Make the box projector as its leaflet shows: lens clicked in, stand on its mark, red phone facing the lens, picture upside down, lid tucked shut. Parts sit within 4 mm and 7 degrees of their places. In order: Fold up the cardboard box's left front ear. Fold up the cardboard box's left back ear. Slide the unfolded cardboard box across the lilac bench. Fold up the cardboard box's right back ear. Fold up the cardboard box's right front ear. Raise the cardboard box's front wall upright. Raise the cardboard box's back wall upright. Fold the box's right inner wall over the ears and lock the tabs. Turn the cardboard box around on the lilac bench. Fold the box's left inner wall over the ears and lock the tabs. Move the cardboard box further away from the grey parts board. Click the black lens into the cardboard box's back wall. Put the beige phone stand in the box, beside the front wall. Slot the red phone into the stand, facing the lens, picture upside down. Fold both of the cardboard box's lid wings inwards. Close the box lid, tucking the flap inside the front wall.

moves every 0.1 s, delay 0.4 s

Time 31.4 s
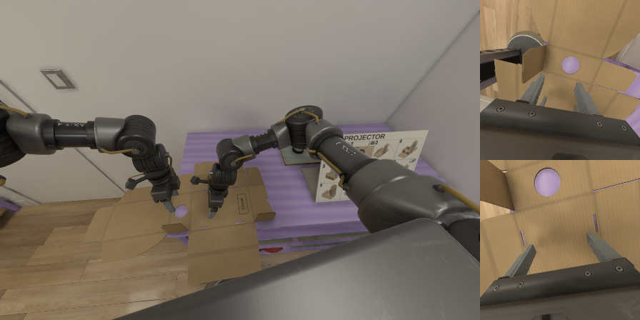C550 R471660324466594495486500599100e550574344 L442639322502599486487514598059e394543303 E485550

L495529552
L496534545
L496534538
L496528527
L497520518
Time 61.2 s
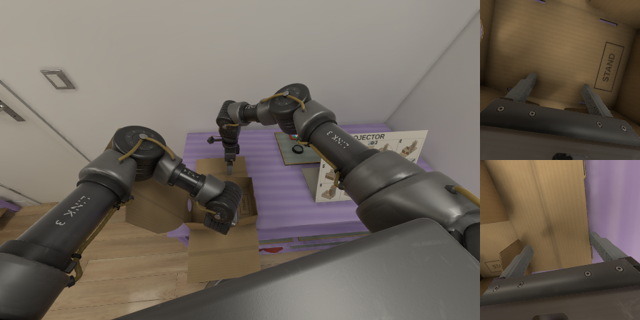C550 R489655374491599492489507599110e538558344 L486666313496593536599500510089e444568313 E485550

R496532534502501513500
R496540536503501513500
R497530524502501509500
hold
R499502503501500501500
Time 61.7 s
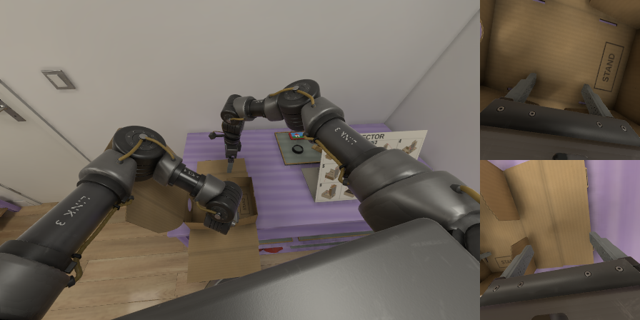C550 R488656378480597489488508599110e543561345 L486666313496593537599500510089e444569313 E485550

hold
R500501502
R500503502500500500466
R500508501
R500510499499500500500
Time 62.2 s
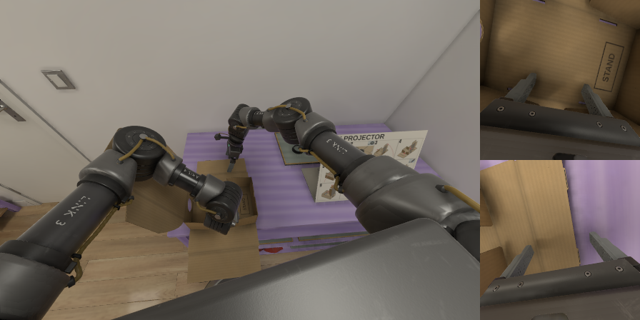C550 R488663383472596492488505599110e542569344 L486666313496593537599500510089e445569313 E485550

R500509497498500500500
R500505494
R501502490
R501496490499500500500
R501491491498499500500
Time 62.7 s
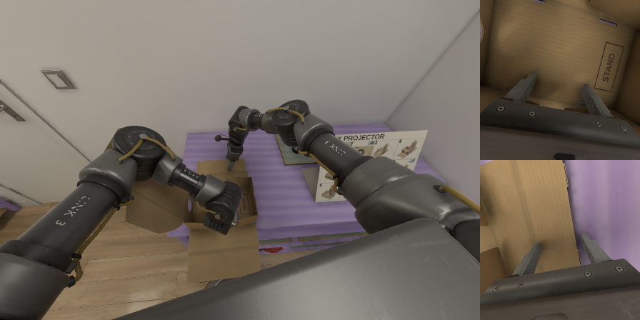C550 R488666383472596491488506599076e541571343 L486666313496593537599500510089e445569313 E485550

R502487487495498499500
R503485482492497499500
R503484476488496498500 L499509502
R504485471484495498500
R503485469483495496500
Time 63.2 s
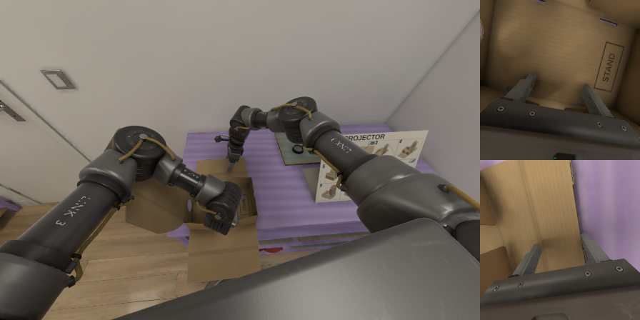C550 R488662379472595490488507599077e546567345 L486666312496593536599500510089e445568313 E485550

R502484472485495493500
R501480477489496490500
R501478480493498490500
R501478479497499492500e500477501
R502479477
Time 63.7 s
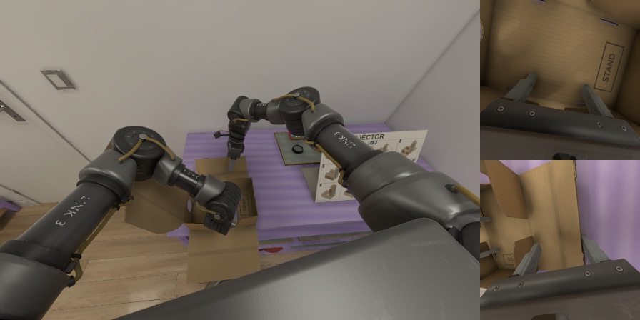C550 R490652369477593470483526595076e542561345 L486666312496593536600500510089e444569313 E485550

R502480473501500499500
R503482469503500500500
R504486465503500501500
R504490462503500501500
R504497459502500500500
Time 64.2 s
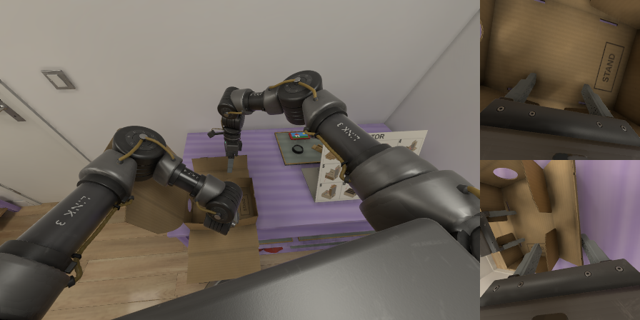C550 R490641358487593467485531594076e545551346 L486666312496593536600500510089e444569313 E485550

R504504459e514504502
R503511464498500500500e508507500
R503515472495500500500e505513501
R502516480494500499500
R502515484495499499500
